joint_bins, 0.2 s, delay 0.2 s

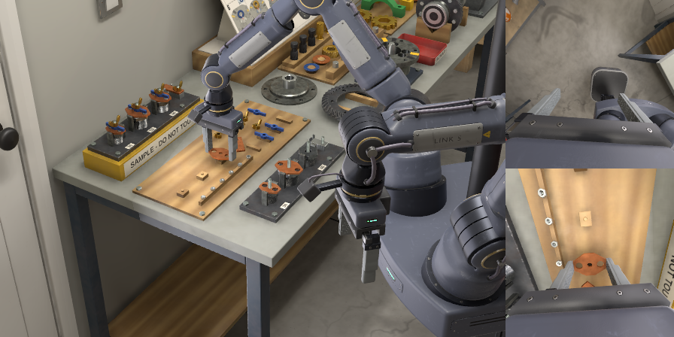R joints 22 32 -11 92 -16 47 -66, 440 -446 40, 0 0 -100, 71 -71 0, 60. L joints 1 -5 5 99 -20 87 6, 343 285 309, 0 0 -100, 0 -100 0, 110. Torso joints 520. Base. Camera 718 1267 1210, -17 -80 -58, -98 21 -1

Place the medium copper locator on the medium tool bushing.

125 103 126 153 123 128 129 117 128 128 128 128 128 128 128 255 128 128 128 128
